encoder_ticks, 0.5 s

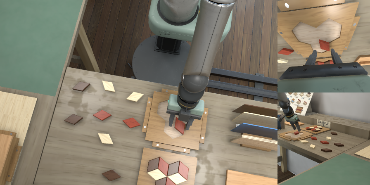R joints -26 21 -16 130 4 5 9, 506 74 47, 42 -1 -91, 2 100 0, 48. Torso joints 508. Camera 700 -30 990, -28 -6 -96, -19 98 0
1753,2286,1863,3526,2089,2109,2155,48,508

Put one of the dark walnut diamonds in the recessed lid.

1945,2280,1881,3495,2111,2148,2105,50,508
